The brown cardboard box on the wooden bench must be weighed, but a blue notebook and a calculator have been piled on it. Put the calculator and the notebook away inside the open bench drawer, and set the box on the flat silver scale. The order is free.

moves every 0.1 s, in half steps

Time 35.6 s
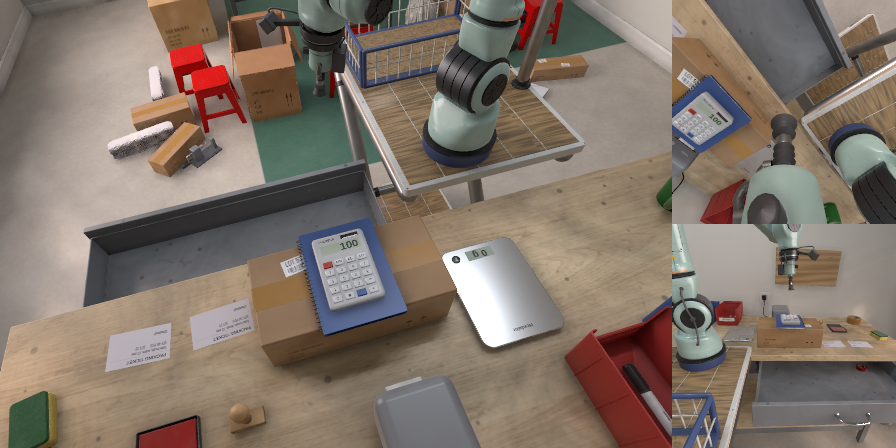C554 R487608402487599504512498599040e572524440

R501498502
R503504490498500501500
R504514471496498501500
R506524448493494503500
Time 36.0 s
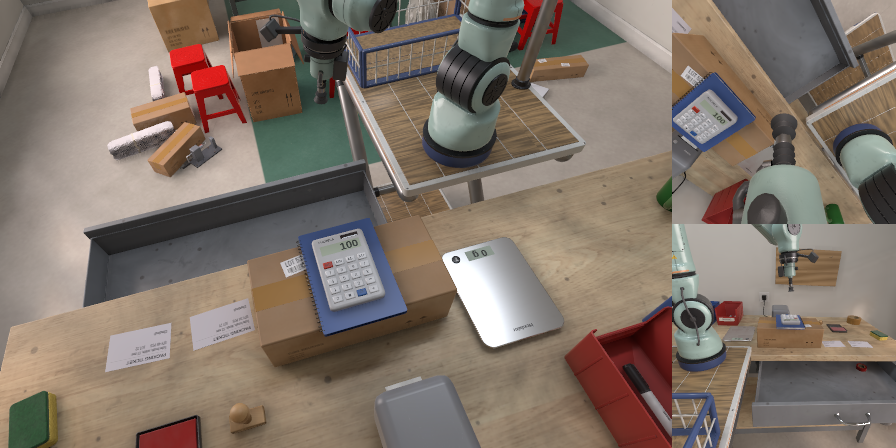C554 R487610397486599501511500599040e571524439

R509534433489492504500
R511542421484492504500
R512546414480490503500
R512550414476488505500
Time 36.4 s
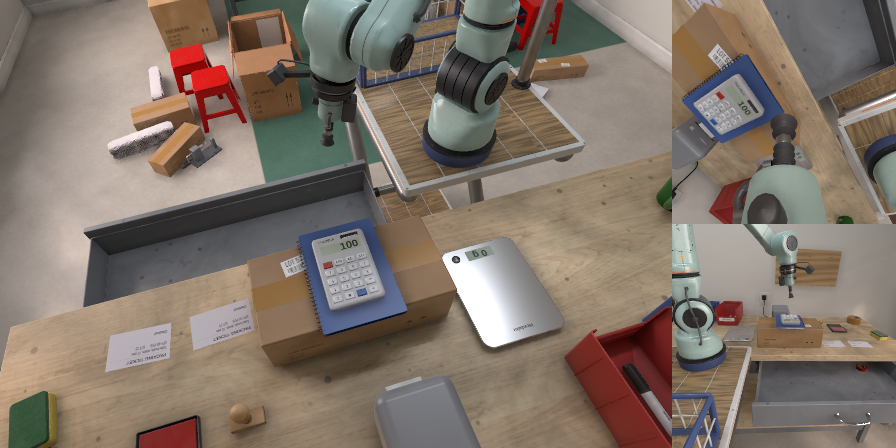C554 R490620379484598488503513599040e564524434

R511552417472488506500
R510552419472488504500
R510552424474490504500
R509546434478492504500
